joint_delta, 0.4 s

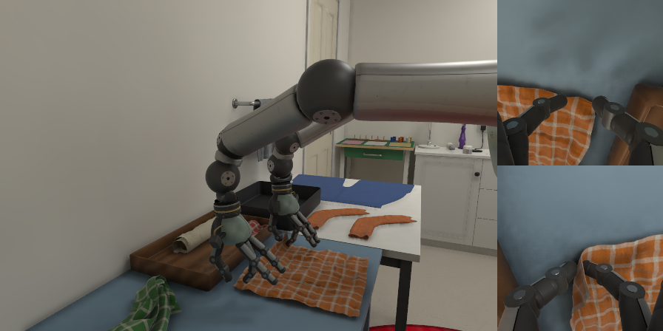R joints 94 3 -129 57 -58 31 -28, 619 -64 25, -12 7 -99, -99 3 12, 1, tips 0 -12 144, 23 90 138, 0 7 146, -23 95 135. L joints 95 18 -125 57 -69 27 -45, 633 224 49, -13 -1 -99, 99 7 -13, 27, tips 0 23 145, 23 -98 133, 0 -22 146, -23 -102 129. Torso joints 707. Camera 283 869 448, 43 -88 -19, -90 -44 0

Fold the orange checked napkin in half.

R483478498432481521460519t500492501i500512491m500511500r500508494 L537613564679473423646520t500510500i500495496m500491500r500500500 T501
